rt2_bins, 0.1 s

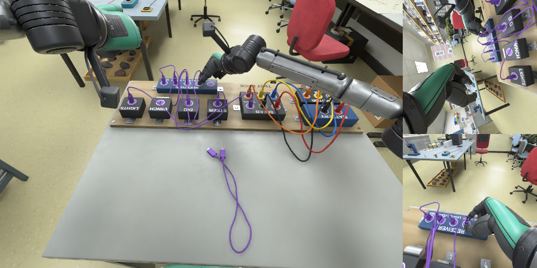R 686 0 55, 11 58 -80, 98 -17 1, 1, tips 14 35 125, 17 58 126, 7 45 63, -10 43 56, -22 42 51. L 562 193 207, 60 57 -57, -67 74 3, 13, tips 15 -27 124, 15 -67 125, 6 -44 74, -10 -40 66, -22 -39 60. Base. Head 0 40. Camera 160 0 400, 64 0 -77, 0 -100 0

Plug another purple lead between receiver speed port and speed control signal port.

0 128 128 130 128 128 129 255 128 124 129 127 132 130 128 128 128 128 128 128 128 128 128 128 128 128 128 128 128 220 128 128 128 128 128 128 128 128 128 128 128 128 128 128 128 128 128 128 128 128
